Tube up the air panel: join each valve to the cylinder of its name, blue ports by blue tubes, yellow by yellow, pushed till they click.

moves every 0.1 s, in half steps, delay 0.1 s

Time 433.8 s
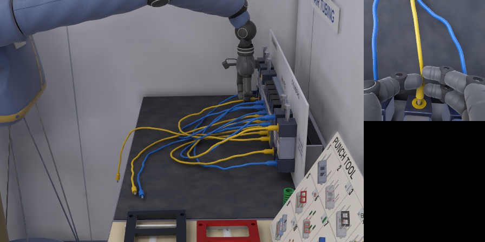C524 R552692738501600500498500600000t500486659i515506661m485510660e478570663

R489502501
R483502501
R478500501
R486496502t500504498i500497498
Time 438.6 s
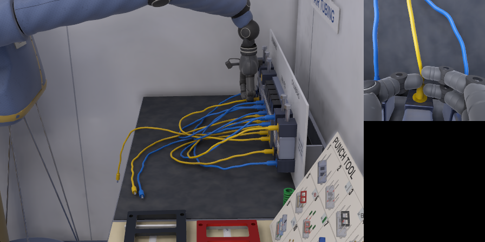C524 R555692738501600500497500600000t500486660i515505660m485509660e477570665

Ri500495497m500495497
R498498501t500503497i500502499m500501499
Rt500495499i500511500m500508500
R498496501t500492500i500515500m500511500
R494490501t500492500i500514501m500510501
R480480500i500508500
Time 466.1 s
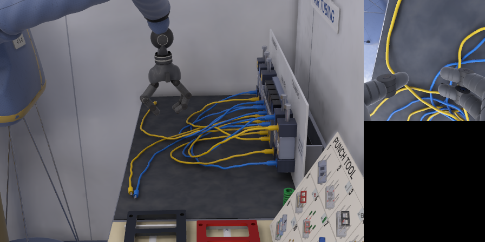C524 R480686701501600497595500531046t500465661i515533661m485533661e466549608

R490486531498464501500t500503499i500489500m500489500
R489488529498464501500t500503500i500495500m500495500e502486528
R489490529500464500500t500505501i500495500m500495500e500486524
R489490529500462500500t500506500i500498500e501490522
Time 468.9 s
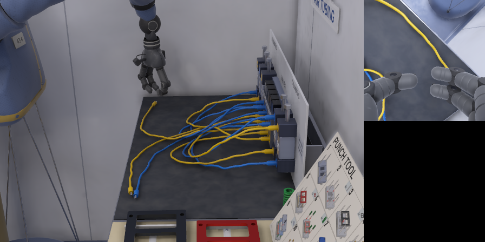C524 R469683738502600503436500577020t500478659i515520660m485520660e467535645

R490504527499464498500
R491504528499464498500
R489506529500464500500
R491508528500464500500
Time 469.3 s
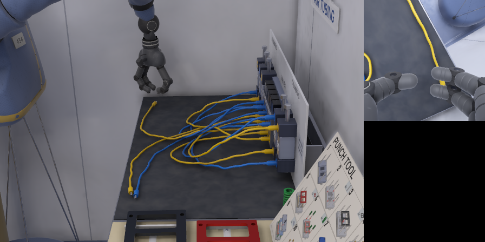C524 R467684744502600503417500556020t500478659i515520660m485520660e466534652

R489512529500464500500e500504533
R488514532500466500500e499504536
R486520537500472500500
R487526539500482500500
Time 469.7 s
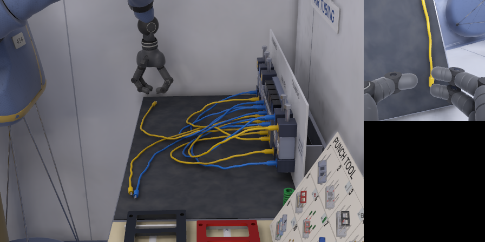C524 R465687751501600503405500533020t500478659i515520660m485520660e466534659

R489532534
R492534526
R493530514
R496522506
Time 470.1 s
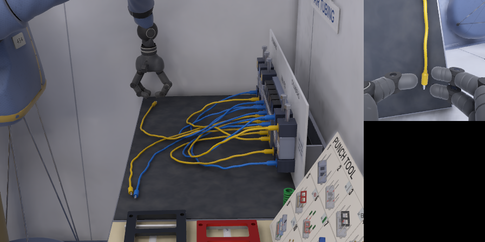C524 R463695757500600503404499528020t500478659i515520660m485520660e468541668

R496510502
hold
R498498501
hold
R498500501
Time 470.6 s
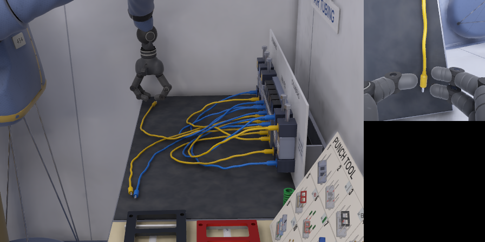C524 R463697757501600504404500528020t500478659i515520660m485520660e468543668

R497508499
R495516498e503510507
R496522500
R496526502
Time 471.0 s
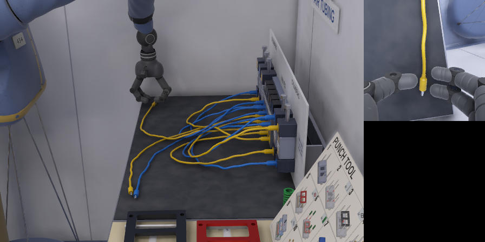C524 R463700757500600503404500528020t500478659i515520660m485520660e469544669

R498524501
R498520501
R498510501
hold
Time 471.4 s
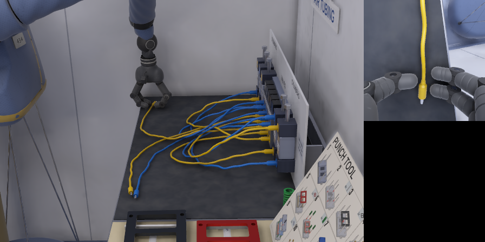C524 R462705757500600504404499528020t500478659i515520660m485520660e470548670

hold
hold
R498500501t500505500i500496500m500495500
hold
R501502502t500505500i500496500m500495500
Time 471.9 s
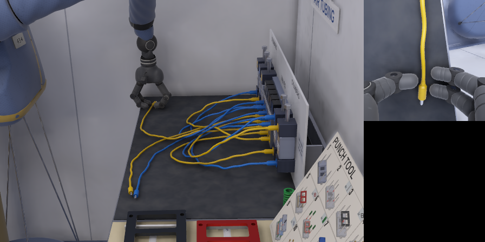C524 R462705757501600504404499528014t500481659i515517659m485517660e470548670

Rt500504500i500496501m500495500
R498500501i500496501m500495500
Rt500503500i500496501m500495500
R498498501t500504500i500496501m500501500
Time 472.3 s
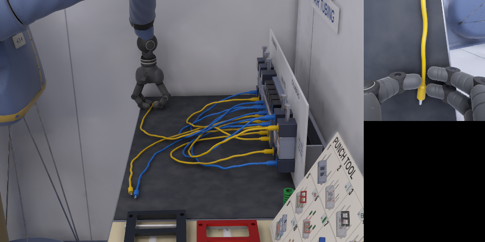C524 R463705757500600504404499528005t500485659i515513660m485512660e470548670

R498496501t500504500i500496501m500501500
R498492501t500499499i500495500
R498484501t500498499i500494499
R498474501i500494499
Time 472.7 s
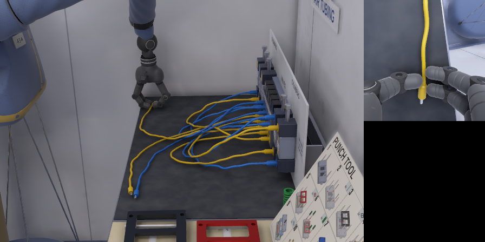C524 R463704757501600504404500528005t500484659i515509661m485514661e470547670

R498466501i500494499
R496460502t500502499i500499499m500499499e489472494
R497460503t500504498i500499498m500497498
R499474503t500506497i500497497m500496498
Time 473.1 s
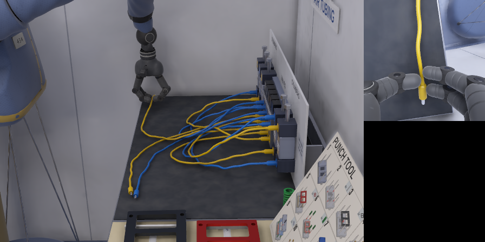C524 R463696757501600504404500528004t500484659i515507660m485513660e468541668

Rt500506497m500495498
hold
Rm500497499
R498496501
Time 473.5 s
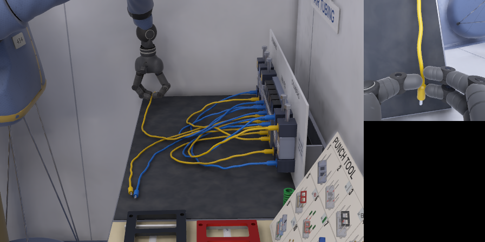C524 R463695757501600504404500528002t500485658i515507660m485512659e468541668

R504482500
R516466501
R528448503500502500500
R536438501500506500500e485466483
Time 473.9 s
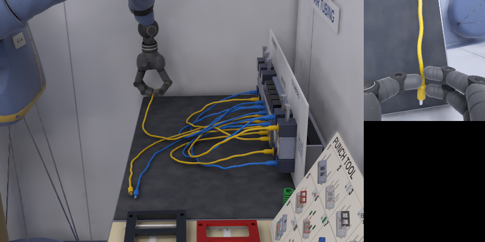C524 R465690757501600504404500528002t500485658i515507660m485512660e467538666

R544434500500518500500
R547434500500530500500
R547442500500534500500
R547448502500536500500
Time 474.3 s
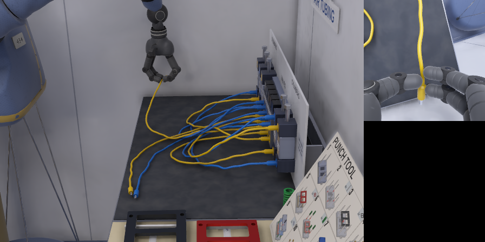C524 R475676757501600504410499543002t500485658i515507660m485512660e464531661

R545456501499536498500e495490494
R545460501497536499500e497492497
R546464503500536500500e500500500
R545470501500536500500
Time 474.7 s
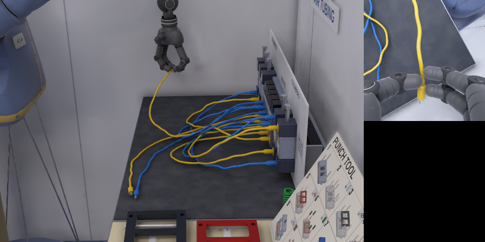C524 R487666757502600503427499568002t500485658i515507660m485512660e463529658

R547474500500536500500
R547476502500536500500
R549480501499534498500
R552484502499534498500
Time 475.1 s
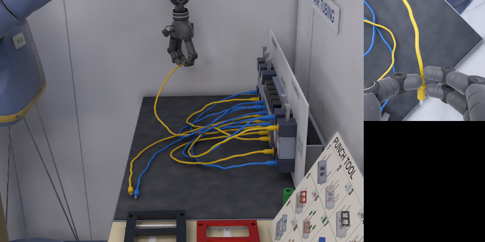C524 R497662757502600503445499584002t500485658i515507660m485512660e464530658

R552486502500536500500e507514515
R554490502500536500500
R558492502499536498500
R560496501499536498500
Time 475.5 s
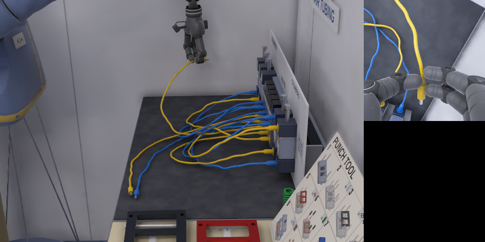C524 R509660756503600501470499595002t500485658i515507660m485512660e465532660

R564500501499536498500
R569502501499534498500e511530528
R578506501499528498500e511534537
R587510502499522498500e511542543
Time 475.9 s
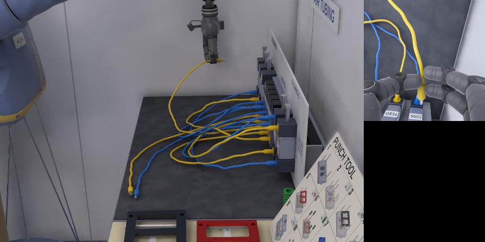C524 R524660756503600500496500600002t500485658i515507660m485512660e467538664

R582514502499512498500e508540547
R572512502e505534544
R558508502e502530539
R544506500e504530531
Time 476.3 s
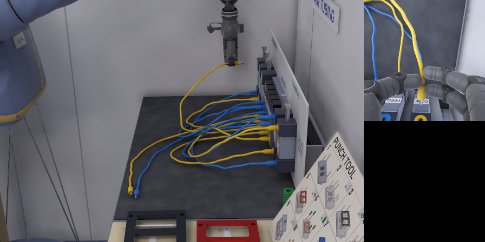C524 R542663756503600500503500600002t500485658i515507660m485512660e469545674

R529504502e503524525
R520502500e502518519
R509498500e501514513
Re501510506
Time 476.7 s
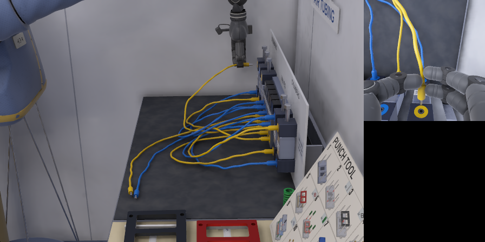C524 R548665756503600500503500600002t500485658i515507660m485512660e469549678

hold
R498498501
hold
R498498501
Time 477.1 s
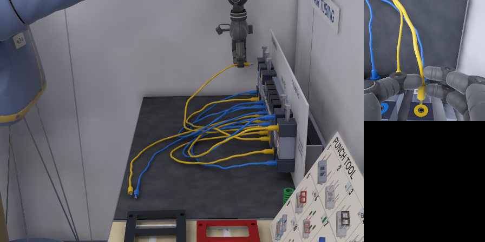C524 R549665756504600500503500600002t500485658i515507660m485512660e469549679

R503494501500498500500
R509490500500496500500
R511490499
R509494500
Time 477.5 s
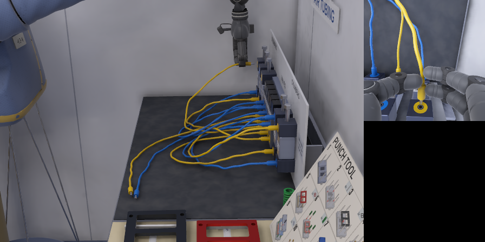C524 R551664756503600500501500600002t500485658i515507660m485512660e469550680

R507500501
R504504500
R504504500
R504502500
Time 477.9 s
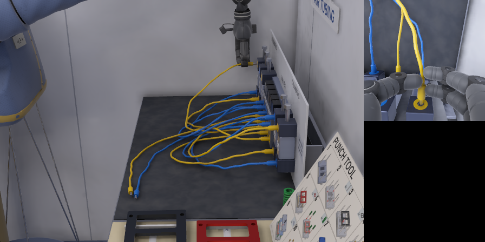C524 R552664756503600500501500600002t500485658i515507660m485512660e469551681

R504500500
R503498501
Rt500505498
R500498500
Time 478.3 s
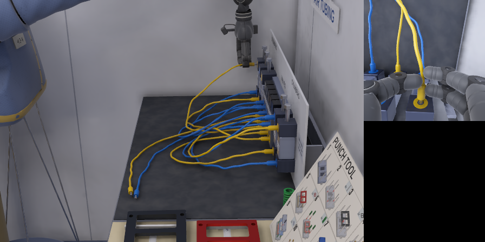C524 R553665756503600500501500600002t500485658i515507660m485512659e469552682

Rm500497499
Ri500495498
Rt500506497i500494497m500496498
R505496497t500510494i500491495m500492496
R509496496t500513493i500489494m500490495
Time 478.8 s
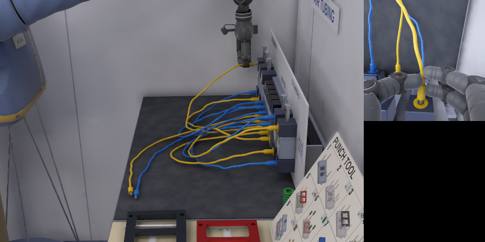C524 R553665756504600500501500600001t500486658i515507660m485512659e469552682

R512496497t500513493
R514498498t500512493i500489494m500490495
R514498498m500489495
R516496497
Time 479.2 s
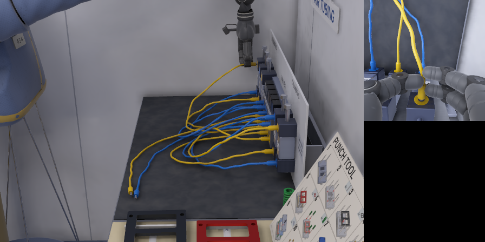C524 R555665756503600500501500600000t500488658i515506660m485512659e469553684

R521498497
R524498495
R522498496
R518496496t500513492
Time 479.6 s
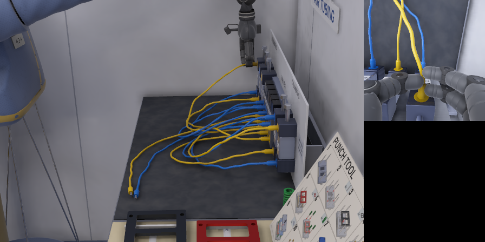C524 R556665756503600500501500600000t500487658i515506660m485511660e469554686

hold
hold
R513498499
R504498500
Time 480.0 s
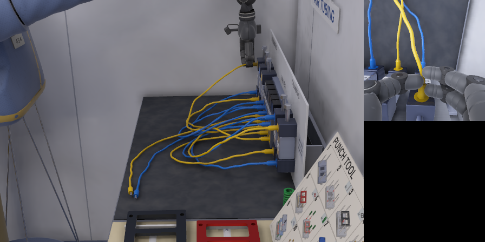C524 R556665756504600500501500600000t500487658i515506660m485511659e469554685

R500498500
R494498501
hold
hold
